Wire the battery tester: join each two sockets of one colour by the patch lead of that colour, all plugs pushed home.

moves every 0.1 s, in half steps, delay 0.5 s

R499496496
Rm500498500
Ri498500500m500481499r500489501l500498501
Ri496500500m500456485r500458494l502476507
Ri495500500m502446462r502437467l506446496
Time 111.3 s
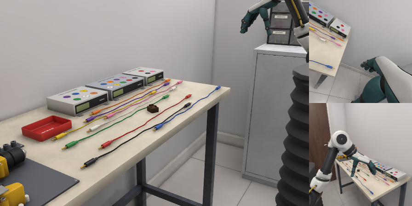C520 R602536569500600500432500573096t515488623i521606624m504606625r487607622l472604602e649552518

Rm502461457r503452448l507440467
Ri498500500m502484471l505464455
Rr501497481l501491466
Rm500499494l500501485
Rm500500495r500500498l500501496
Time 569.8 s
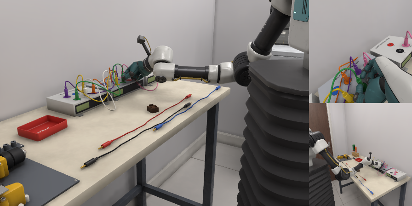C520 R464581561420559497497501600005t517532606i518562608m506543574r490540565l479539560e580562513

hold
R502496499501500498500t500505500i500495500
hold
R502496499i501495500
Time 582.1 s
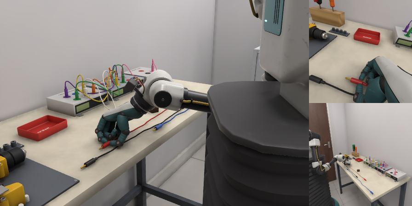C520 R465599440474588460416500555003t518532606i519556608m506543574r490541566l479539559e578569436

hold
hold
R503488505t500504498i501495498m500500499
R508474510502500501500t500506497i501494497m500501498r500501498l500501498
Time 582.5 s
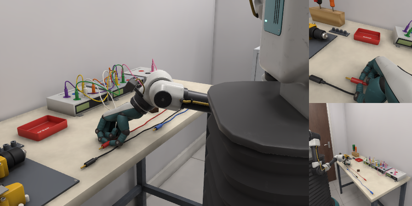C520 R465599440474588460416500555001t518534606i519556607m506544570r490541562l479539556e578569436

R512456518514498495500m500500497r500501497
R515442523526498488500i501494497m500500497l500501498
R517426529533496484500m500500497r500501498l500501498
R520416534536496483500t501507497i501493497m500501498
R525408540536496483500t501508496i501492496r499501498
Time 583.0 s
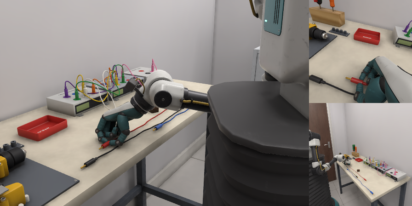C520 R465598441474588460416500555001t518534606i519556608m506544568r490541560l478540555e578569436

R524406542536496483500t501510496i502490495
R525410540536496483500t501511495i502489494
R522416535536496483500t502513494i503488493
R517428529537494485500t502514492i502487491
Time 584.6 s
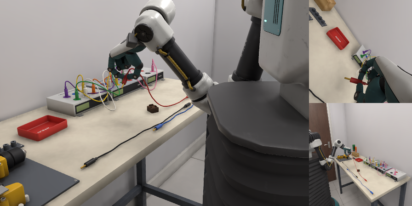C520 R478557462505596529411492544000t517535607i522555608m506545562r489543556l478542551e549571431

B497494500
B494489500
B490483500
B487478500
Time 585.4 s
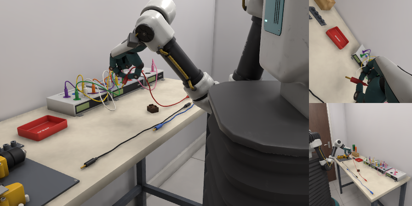C520 R479557464506596529411492544001t518535606i519555608m506545562r489543556l478542550e550571434

B478462500
B477460500
B477460500
B477460500
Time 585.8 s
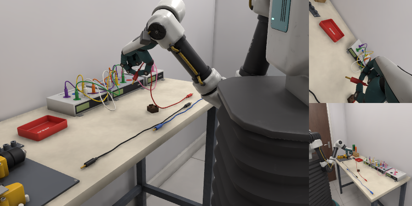C520 R487557475506596529411492544001t518535606i519555608m506545562r489543556l478542550e558571445

B477462500
B479464500
B481466500
B483470500
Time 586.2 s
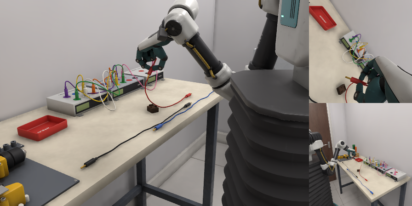C520 R497557491505596529411492544001t518535606i519555608m506545562r489543556l478542550e568571460

B485475500
B488480500
B491485500
B494491500
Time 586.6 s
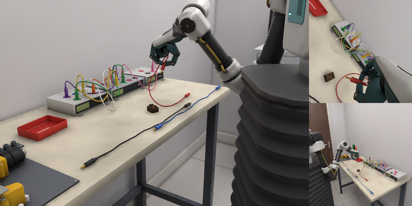C520 R508557508505596529411492544001t518535606i519555608m506545562r489543556l478542550e578571476

hold
R497498495
hold
hold
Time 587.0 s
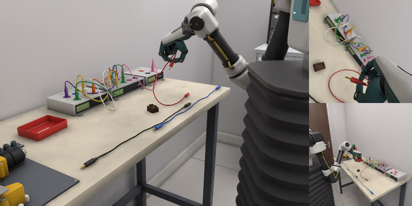C520 R515557519505596529411492544001t518535606i519555608m506545562r489543556l478542550e585571486

hold
hold
hold
hold
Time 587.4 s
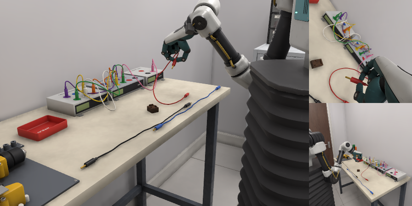C520 R517557520505596529411492544001t518535606i519555608m506545562r489543556l478542550e587571488

hold
R490500508
R479504523502500499500
R464510540512498495500
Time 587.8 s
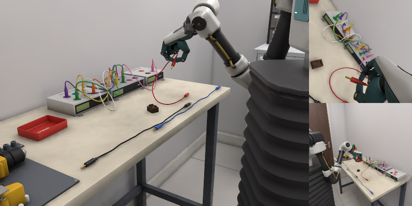C520 R516557521505596529411492544001t518535606i519555608m506545562r489543556l478542550e587571489

R451516551522498489500
R436520564528496487500t501507496
R425522573532496488500t501509496i501492496
R421524580532496488500t501510495i501491495
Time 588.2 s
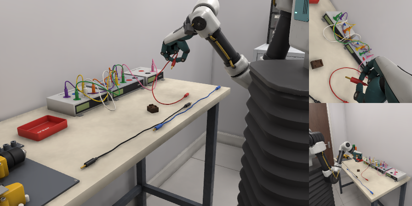C520 R516557521505596529411492544001t518535606i519555608m506545562r489543556l478542550e587571490

R420526584532496488500t502511494i502490494
R422526585530496487500t502513493i503488493
R424526583530496487500t502514492i502487491
R424524583532496488500
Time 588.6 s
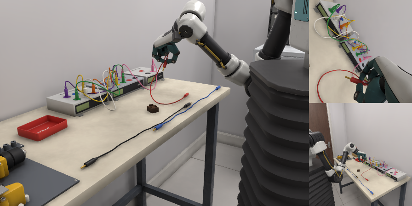C520 R507560531511591540409493542001t518535606i519555608m506545562r489543556l478542550e583568497

R427524580532496488500i503487492
R435522567532494488500
R446518556532494488500
R460514541532494488500
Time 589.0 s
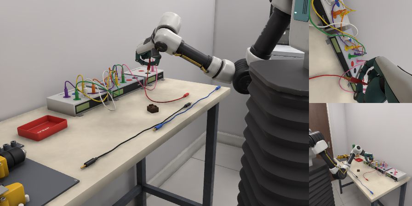C520 R492565549518580557408493538000t518535606i520555608m506545562r489543556l478542550e574565501

R471510530530496487500
R484504514521496491500
Rt500513494i502488493
Rt500509496i502492495
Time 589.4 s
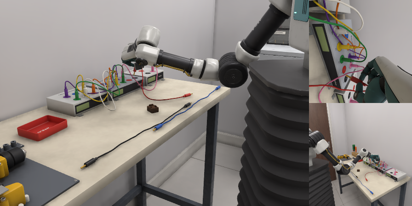C520 R478570565523565573406494535000t519535606i519555608m506545562r489543556l478542550e563559503

Rt500507497i501493496
hold
hold
hold
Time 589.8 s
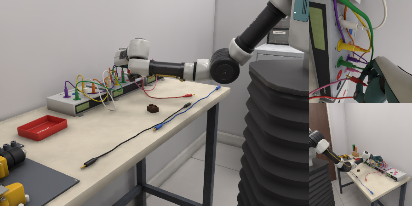C520 R472573572526548584405496531000t519535606i519555608m506545562r489543556l478542550e557556502

R505496497
R505494497
hold
hold
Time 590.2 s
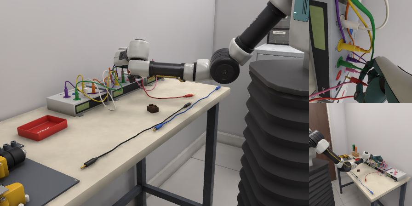C520 R471572572525547584405496531000t518535607i520555608m506545562r489543556l478542550e557556502

hold
hold
R502500501
R501504502502500501500
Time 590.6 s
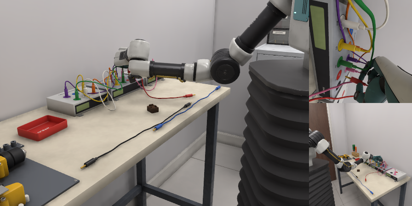C520 R472572572525547584405496531000t518535607i520555608m506545562r489543556l478542550e558557502

R503506505504500499500
R503506505504500499500
R503506505504502499500
R501504502504502499500
R502502501
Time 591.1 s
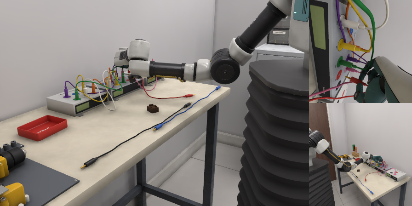C520 R472573573525547584405496531000t518535607i520555608m506545562r489543556l478542550e558557502

hold
R502496499
hold
hold
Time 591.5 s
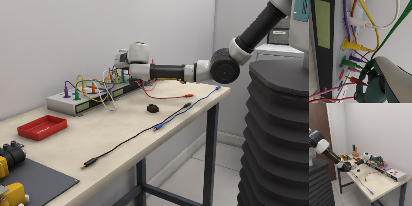C520 R472575574527544586405496531000t518535607i520555608m506545562r489543556l478542550e558556503

hold
hold
R501500496502498501500
R501504496
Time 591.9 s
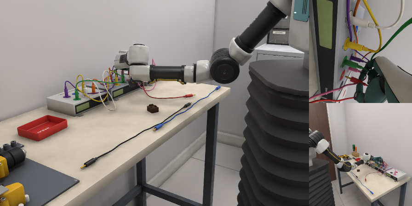C520 R472575574527544586405496532000t518535607i520555608m506545562r489543556l478542550e557556502

R501508496t500508496i500492496
R503506497
R502506494
R502504492t501508496
R501504490t501509496i502491495
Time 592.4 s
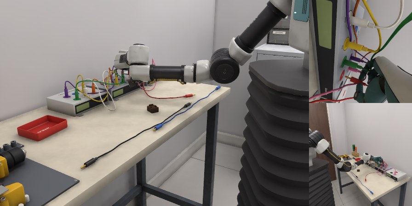C520 R472575574526544586405496531000t518535607i520555608m506545562r489543556l478542550e557556502

R501504490t502510495i502490494
R500504492500500500500t502512494i503488493
Rt502513493i503487492
Rt502515492i503485491
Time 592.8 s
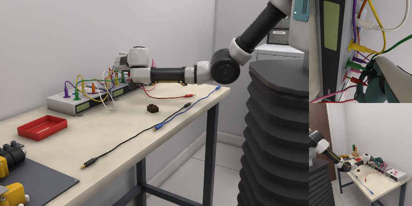C520 R472577574526543586405495531000t517535606i518556609m506545562r489543556l478542550e558557502

Rt503516491i504484490
hold
hold
R503498497
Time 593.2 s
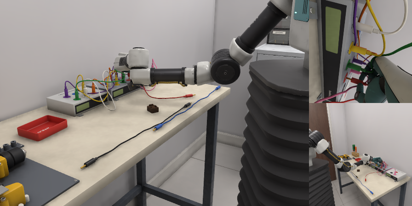C520 R471577572526543586405495531000t517535606i518556609m506545562r489543556l478542550e557557501

R503494497
R504486501
R505480505
R504476507t501512494i502489493
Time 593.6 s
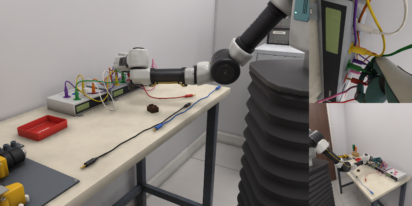C520 R471577572526543587405495531000t517535606i518556609m506545562r489543556l478542550e557557501

R504478507t501508497i502492496
R505482505
hold
R502494499t501508496
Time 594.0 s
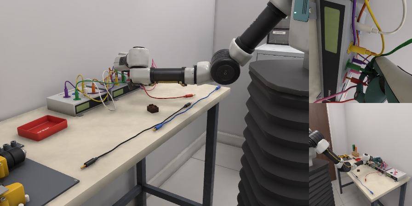C520 R471576573526543586405495531000t518535607i519555609m506545562r489543556l478542550e558557501

hold
hold
hold
hold
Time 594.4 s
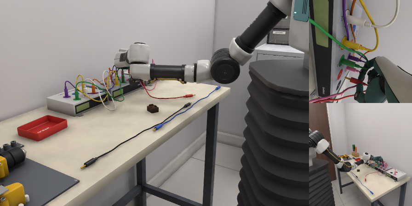C520 R472573574526543586405495531000t517535607i520555609m506545562r489543556l478542550e558556503

R499502496
R498508491498500499500
R498512491
R500510494
R501510496
R501508496
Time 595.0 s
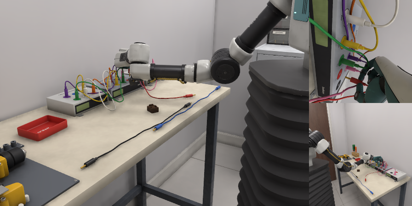C520 R472573574526543586405495531000t517535607i520555609m506545562r489543556l478542550e558557503

R502506494
R502504492
R502502492
hold
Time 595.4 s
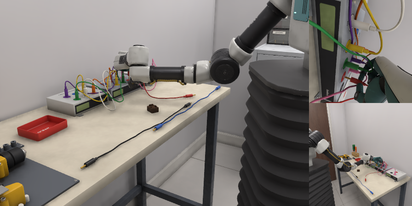C520 R471576573526544586405496531000t517535607i520555609m506545562r489543556l478542550e557556502

Rt502510495i501490494
Rt502512494i501488493
Rt502513492i501487491
Rt503515492i501485490
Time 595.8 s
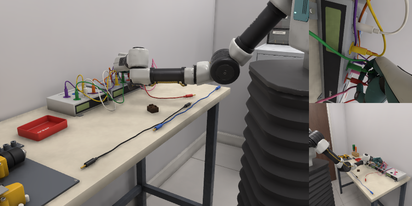C520 R471578573526544586405496531000t517535607i520555609m506545562r489543556l478542550e557557501

Rt503513492i502487491
Rt503512494i503488493
R501498498t503513493i503487492
Rt504517490i504483488
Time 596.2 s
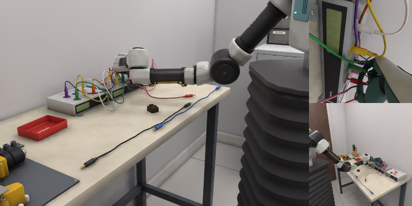C520 R471578572526544586405496531000t516535607i520555609m506545562r489543556l478542550e557557501

R501500496t504520488i505481486
R503504497t504523485i505479483
R502508499t505525483i506477481
R502512499t506527480i507475478
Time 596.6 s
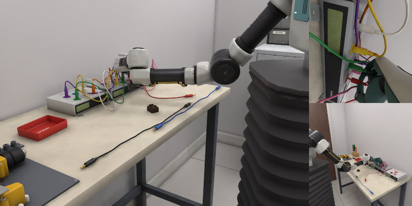C520 R471578572526544586405496531000t516535607i518555609m506545562r489543556l478542550e557557501

R502516499498500499500t506528479i507474477
R503518497
R503518497
R503522497
